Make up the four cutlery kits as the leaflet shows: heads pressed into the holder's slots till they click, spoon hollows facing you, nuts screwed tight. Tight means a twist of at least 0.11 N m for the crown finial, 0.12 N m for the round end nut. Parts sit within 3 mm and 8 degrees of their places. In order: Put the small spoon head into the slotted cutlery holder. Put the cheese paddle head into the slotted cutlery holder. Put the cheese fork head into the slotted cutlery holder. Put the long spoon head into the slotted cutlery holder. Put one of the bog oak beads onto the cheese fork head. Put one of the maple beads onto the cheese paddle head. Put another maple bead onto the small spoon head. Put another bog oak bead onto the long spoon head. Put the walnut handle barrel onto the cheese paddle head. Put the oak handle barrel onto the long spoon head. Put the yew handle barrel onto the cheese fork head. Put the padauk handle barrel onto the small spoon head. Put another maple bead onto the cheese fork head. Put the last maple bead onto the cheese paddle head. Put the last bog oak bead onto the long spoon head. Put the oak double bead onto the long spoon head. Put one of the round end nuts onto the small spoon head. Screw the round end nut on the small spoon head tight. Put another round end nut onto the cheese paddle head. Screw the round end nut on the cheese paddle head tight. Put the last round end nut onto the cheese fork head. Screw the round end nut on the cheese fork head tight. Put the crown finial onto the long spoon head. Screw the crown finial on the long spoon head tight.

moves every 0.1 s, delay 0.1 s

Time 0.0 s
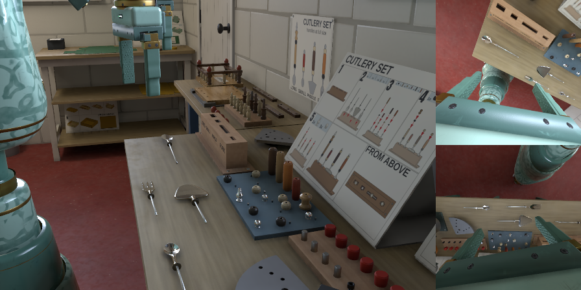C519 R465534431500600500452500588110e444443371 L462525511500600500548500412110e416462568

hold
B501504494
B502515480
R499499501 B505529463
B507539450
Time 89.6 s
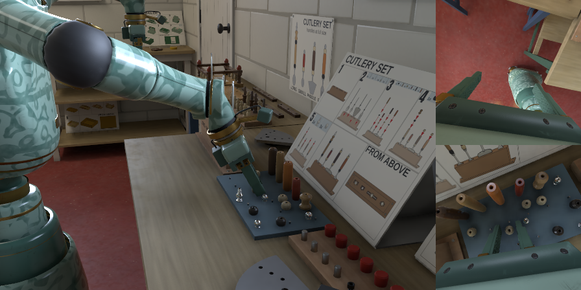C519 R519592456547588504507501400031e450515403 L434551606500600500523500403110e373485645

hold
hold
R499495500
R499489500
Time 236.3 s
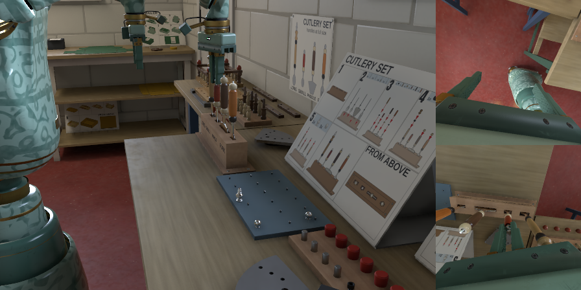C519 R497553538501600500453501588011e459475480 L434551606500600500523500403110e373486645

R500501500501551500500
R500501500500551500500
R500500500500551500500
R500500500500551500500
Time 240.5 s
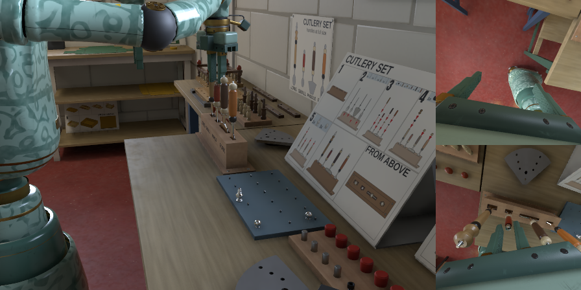C519 R497552538500600500574500433023e465512474 L434551606500600500523500403110e373486645

R500500500500447499500
R499499500499450500500
R499500500499469500500
R500500500500490500500
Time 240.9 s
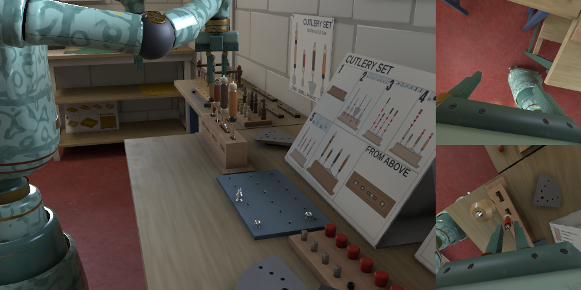C519 R497552538501600500600499506023e464516476 L434551606500600500523500403110e373486645

hold
R499499499
hold
hold
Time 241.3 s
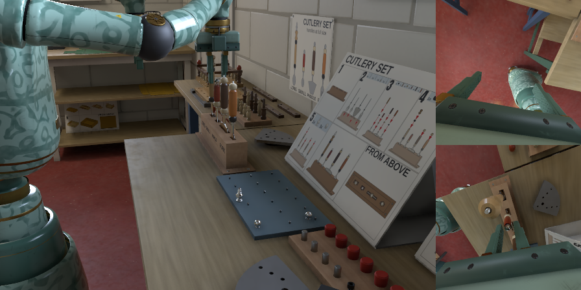C519 R497552538501600500599499515023e464517476 L434551606500600500523500403110e373486645

R500500500500504500477
R500500500500523500500
R499499500500543500500
R500499499500552500500
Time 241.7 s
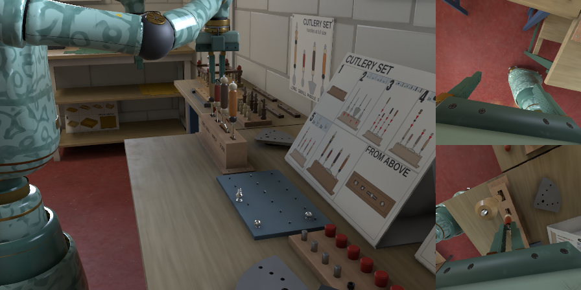C519 R497553538501600500600499500012e464516475 L434551606500600500523500403110e373486645

R500499500501554500500
R499500500501554500500
R499500500500554500500
R499501500500554501500
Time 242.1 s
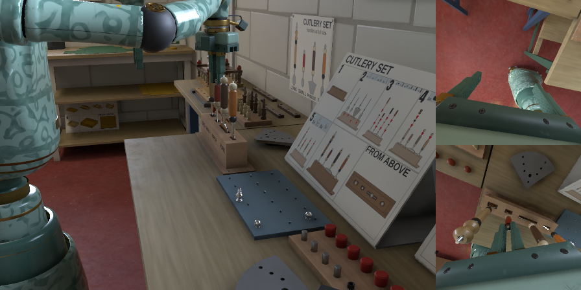C519 R497553538501600500568499427011e466511473 L434551606500600500523500403110e373486645

R499501500501554501500
R500502500501553500500
R500501500500554500500
R500501500500554500500
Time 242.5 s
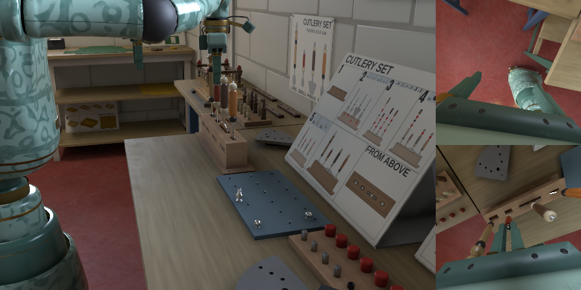C519 R497553538501600500493500400011e466507472 L434551606500600500523500403110e373486645

R500501500501553500500
R499501500501554500500
R499501500500554501500
R500501500500554501500
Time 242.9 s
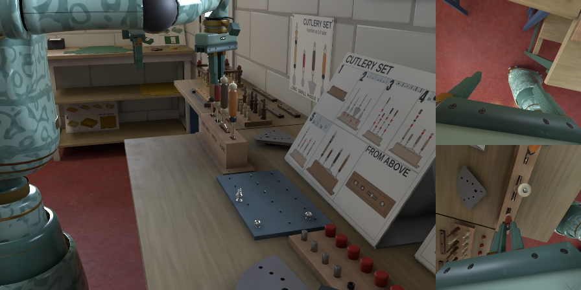C519 R497553538501600500421501438011e467502471 L434551606500600500523500403110e373486645

R500500500500554500500
R500500500500554500500
R499501500501554500500
R499501500501553500500
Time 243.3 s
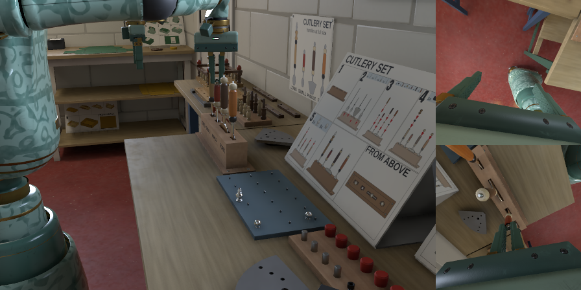C519 R497553538501600500401501517011e467497471 L434551606500600500523500403110e373486645

R499500500501553501500
R499501500500554501500
R500501500500554501500
R500500500501554500500
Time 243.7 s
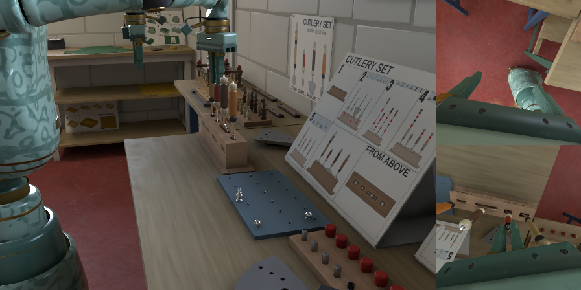C519 R497553538501600500445501584011e466492472 L434551606500600500523500403110e373486645

R500500500501554500500
R499501500500554500500
R499501500500554500500
R499501500501554500500
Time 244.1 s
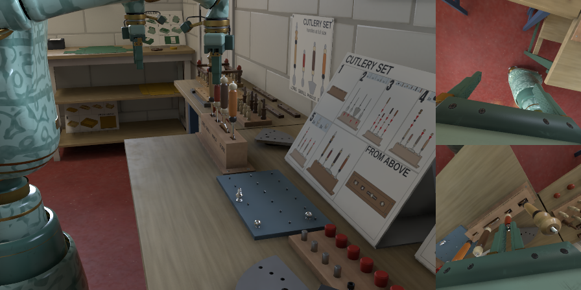C519 R497553538501600500525500597011e465487473 L434551606500600500523500403110e373486645

R500500500501550501500
R500500500500530501500
R500500500500510500500
hold
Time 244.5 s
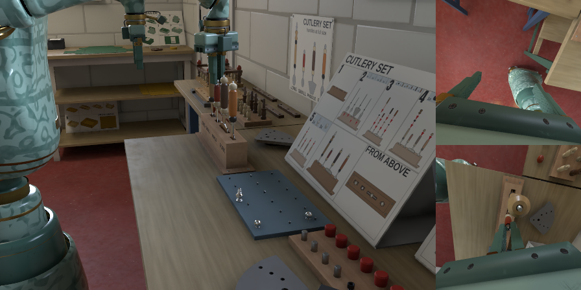C519 R497553538501600500580500560011e464483474 L434551606500600500523500403110e373486645

hold
R499500500500496500512
R499500500500490500500
R500500500500473500500
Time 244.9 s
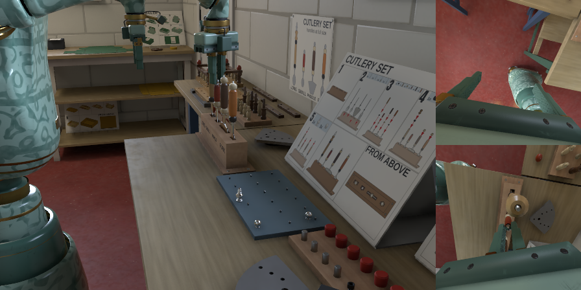C519 R497553538501600500580499560023e464483474 L434551606500600500523500403110e373486645

R500499500500456500500
R500499500500449500500e502509496
R500499499500447499500
R500500499500446499500
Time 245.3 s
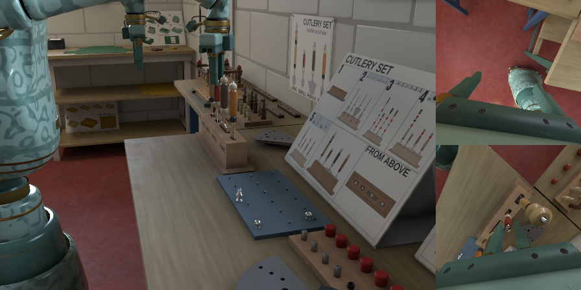C519 R497553538500600500534499594023e465487473 L434551606500600500523500403110e373486645

R500500500500446500500
R500499500500447500500
R499499499499447500500
R499500499499447500500
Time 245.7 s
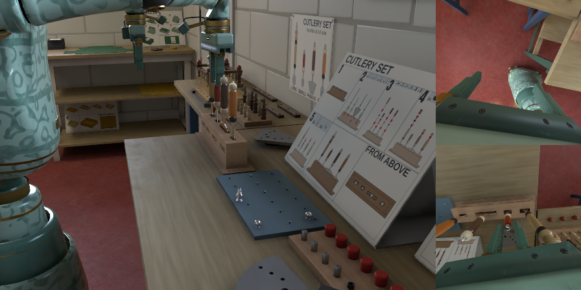C519 R497553538501600501454500589023e466492472 L434551606500600500523500403110e373486645

R500500500500447499500
R500499500500447499500e501509499
R499499500500446500500
R499499500500446500500
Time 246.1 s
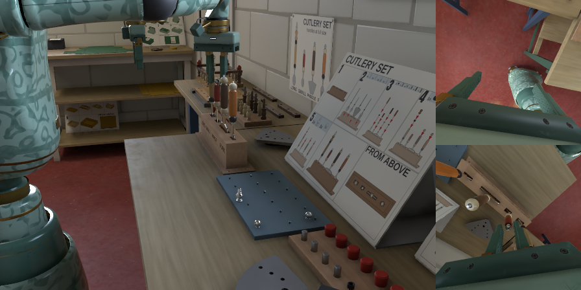C519 R497553538501600500404501526023e467498471 L434551606500600500523500403110e373486645

R500500500500447500500
R500500500499447500500
R499500500499447499500
R499499500500447499500
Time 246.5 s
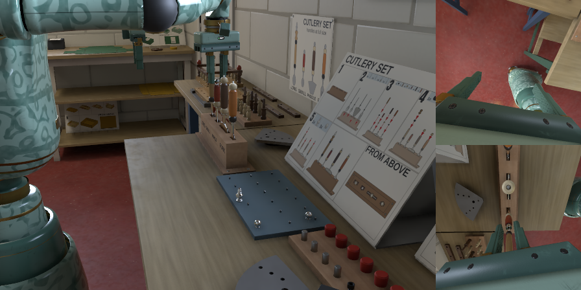C519 R497552538500600500421500439023e467504472 L434551606500600500523500403110e373486645

R500499499500447500500
R500500499500446500500
R500500500500446500500
R500499500500447499500
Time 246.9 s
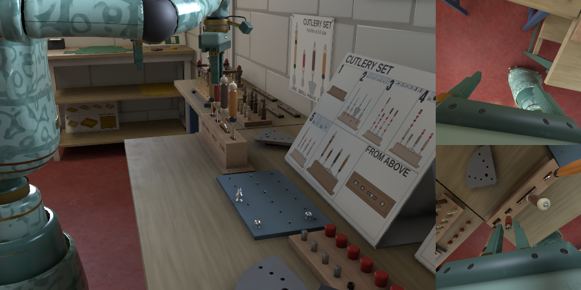C519 R497552538500600500481500402023e466508472 L434551606500600500523500403110e373486645

R499499500500447499500
R499499500500447500500
R500499500499447500500
R500500500499447500500
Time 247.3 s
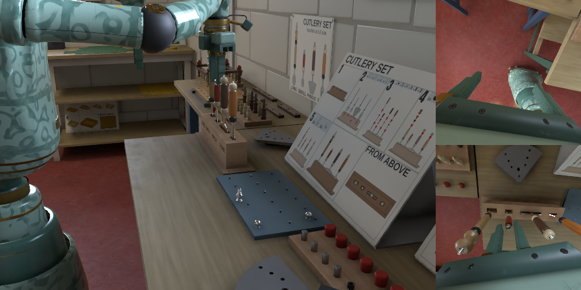C519 R497552538501600500559500419023e465513474 L434551606500600500523500403110e373486645

R499500500500446500500
R499499500500446500500
R500499499500450499500
R500500500500470499500
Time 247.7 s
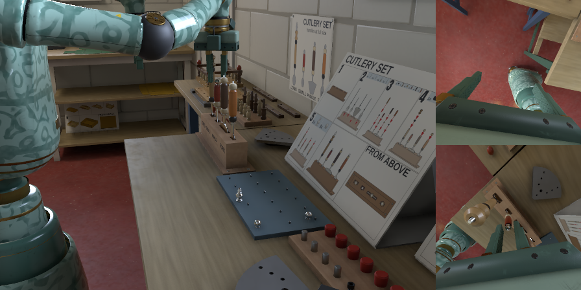C519 R497552538500600500599500489023e464517476 L434551606500600500523500403110e373486645

R500500500500490500500
hold
hold
R499499500500504500477
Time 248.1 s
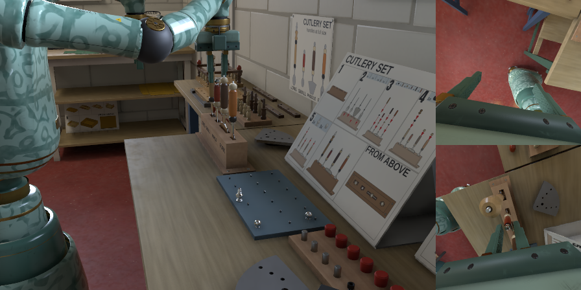C519 R497552538501600500599499516023e463518477 L434551606500600500523500403110e373486645

R499499500500522500500
R500499500500541500500
R500499500500549500500
R500500499500551500500
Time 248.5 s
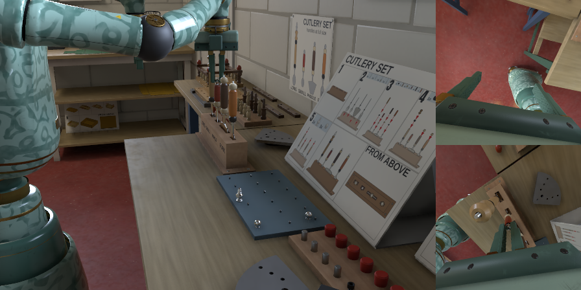C519 R497552538501600500599499484011e464516476 L434551606500600500523500403110e373486645

R499500499501551500500
R499501500501551500500
R499501500501550501500
R500501500501550501500
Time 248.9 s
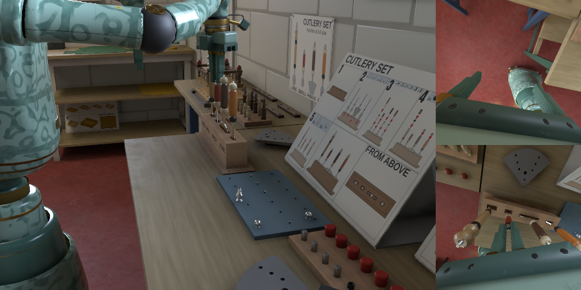C519 R497552538501600500559499419011e465512474 L434551606500600500523500403110e373486645

R500501500500551500500
R500500500500550500500
R500501500501550500500
R499501500501550500500
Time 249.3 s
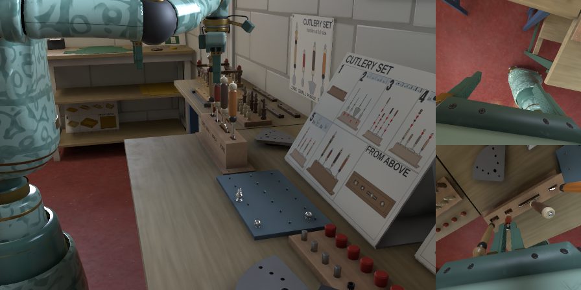C519 R497552538501600500485500401011e466507472 L434551606500600500523500403110e373486645

R499501500500551500500
R500500500500550501500
R500501500501550501500
R500501500501550500500
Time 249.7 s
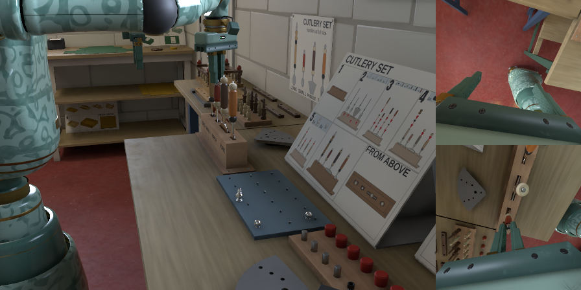C519 R497552538501600500420501440011e467503472 L434551606500600500523500403110e373486645

R499500500500551500500
R499501500500551500500
R499501500500550501500
R500501500500550501500
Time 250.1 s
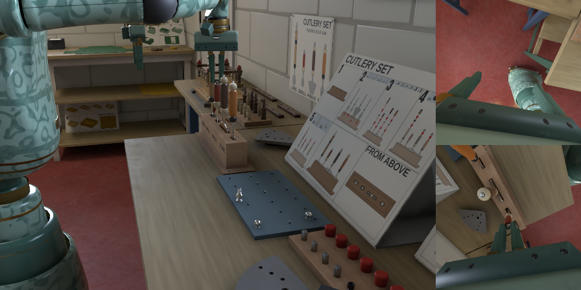C519 R497552538502600500401502513011e467498471 L434551606500600500523500403110e373486645

R500500500500550500500
R499500500501550500500
R499501500501550500500
R499501500501551501500
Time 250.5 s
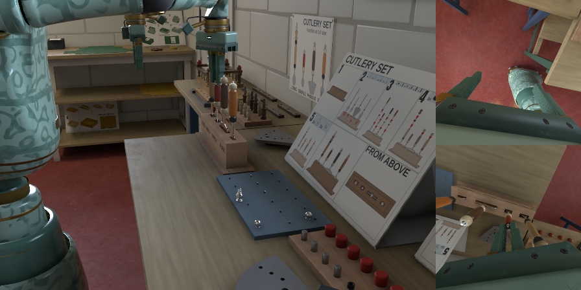C519 R497552538501600500438501578011e466493471 L434551606500600500523500403110e373486645

R500500500501551501500
R500500500500550500500
R500501500500550500500
R500501500500550500500
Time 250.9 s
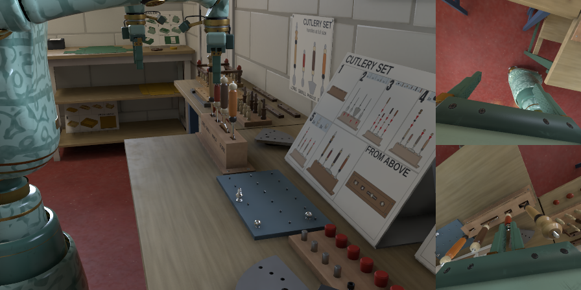C519 R497552538501600500511500599011e465489472 L434551606500600500523500403110e373486645

R500500500500550500500
R500500500500547500500
R500500500501529500500
R499500500500510500500
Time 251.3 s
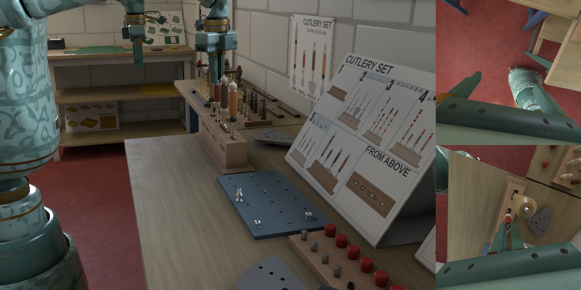C519 R497552538501600500576500565011e464484474 L434551606500600500523500403110e373486645

hold
hold
R500500500501496500512
R500500500500490500500
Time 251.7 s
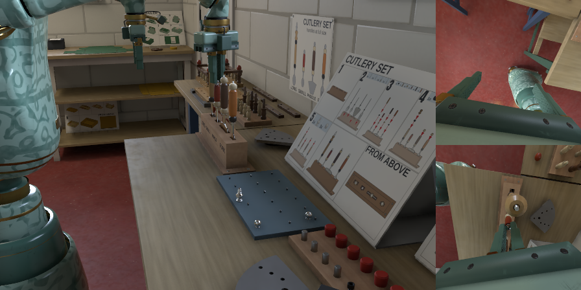C519 R497552538501600500582499557011e464484474 L434551606500600500523500403110e373486645

R500500500500473500500
R499500500500456500500
R499500499500448500500
R500500499500446500500e502509498
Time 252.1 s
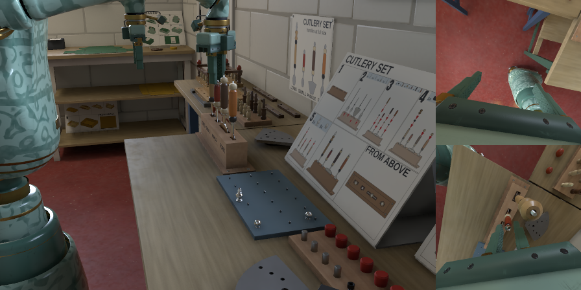C519 R497552538501600500553499585023e465487473 L434551606500600500523500403110e373486645

R500499500500446500500
R500499500500447499500
R500500500500447499500
R500500500500447500500
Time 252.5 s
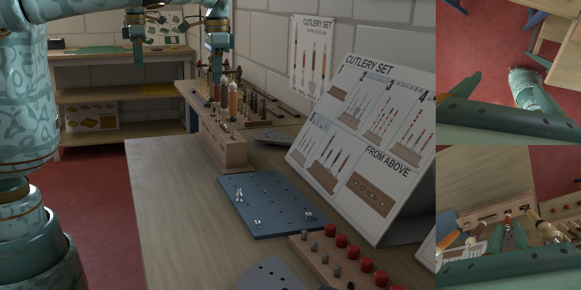C519 R497552538501600500473500596023e466492472 L434551606500600500523500403110e373485645

R500500499499446500500
R499500499499446500500
R499499500500447500500
R500499500500446499500
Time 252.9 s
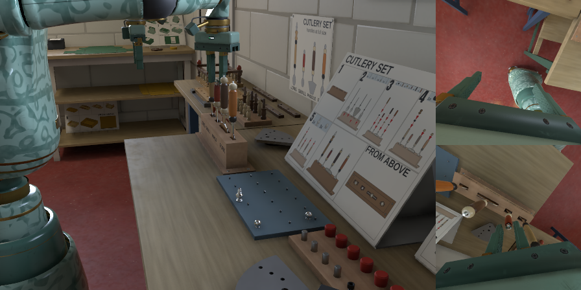C519 R497552538500600500411500546023e467497471 L434551606500600500523500403110e373485645

R500500500500446499500
R499500500500446500500
R499500500500446500500
R500500500500447499500
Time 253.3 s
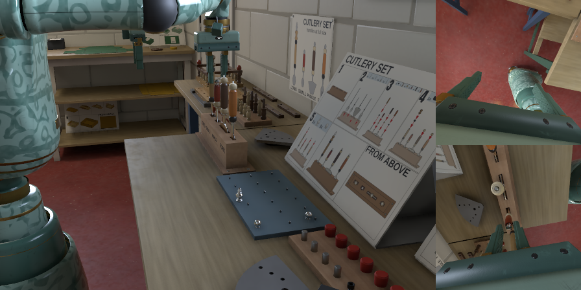C519 R497552538501600500406501466023e467503471 L434551606500600500523500403110e373485645

R500499500499447499500
R499499499499446500500
R499500499500446500500
R500500500500447500500
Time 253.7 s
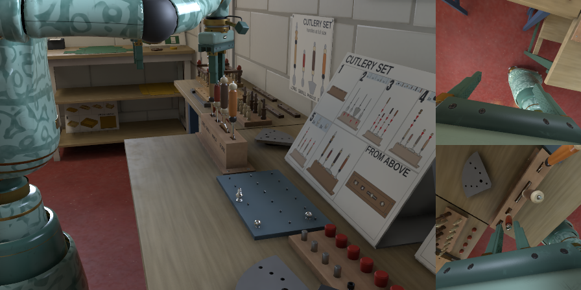C519 R497552538500600500471500404023e466509473 L434551606500600500523500403110e373485645

R500500500500447499500
R499499500500446499500
R500499500500447500500
R500500500499447500500
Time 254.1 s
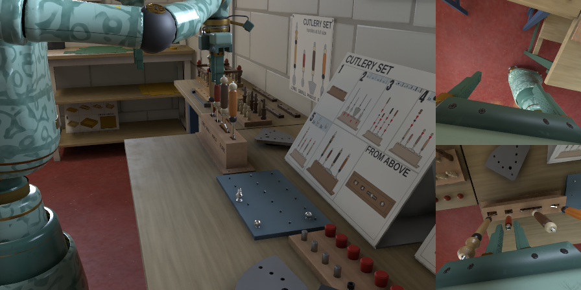C519 R497552538501600500542500409023e465513474 L434551606500600500523500403110e373485645

R499500500500447500500
R499500500500447500500
R500499500500446499500
R500500500500450499500
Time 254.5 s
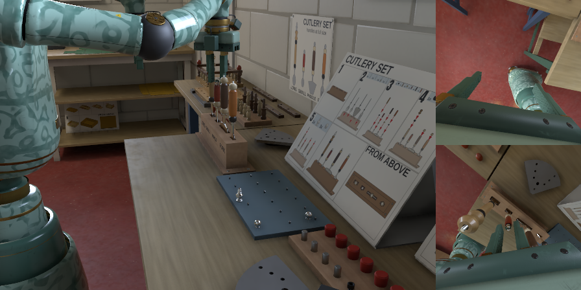C519 R497552538500600500595500468023e464517476 L434551606500600500523500403110e373485645

R500500500499469500500
hold
R499499500500499500500
hold
